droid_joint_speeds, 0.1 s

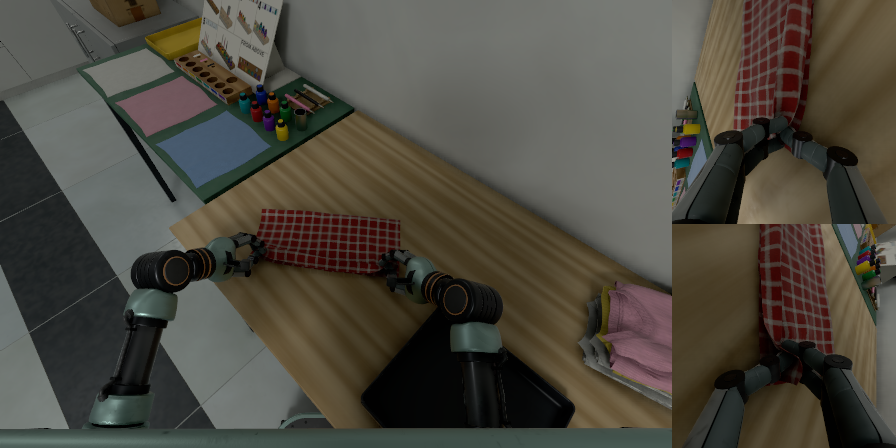R joints -18 -7 119 24 -62 -13, 464 -117 820, 63 41 -66, 75 -9 66, 0, tips 0 0 141, 12 6 147, -12 4 145. L joints -9 12 112 39 -64 -14, 501 181 821, 57 -45 -69, -74 9 -67, 0, tips 0 4 143, 12 -4 145, -12 -5 145. Torso joints 706. Base. Head 0 54. Camera 124 0 1457, 58 0 -81, 0 -100 0

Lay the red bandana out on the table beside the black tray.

[0.02, 0.02, 0.00, 0.00, -0.02, 0.02, 1.00, 0.000, -0.036, 0.029, 0.000, 0.034, 0.021, 0.000, 0.035, 0.023, 0.04, -0.02, -0.02, -0.02, -0.02, 0.00, 1.00, 0.000, 0.049, 0.036, 0.000, -0.034, 0.016, 0.000, -0.041, 0.018, 0.000, 0.000, 0.000, 0.00, 0.00, 0.00]
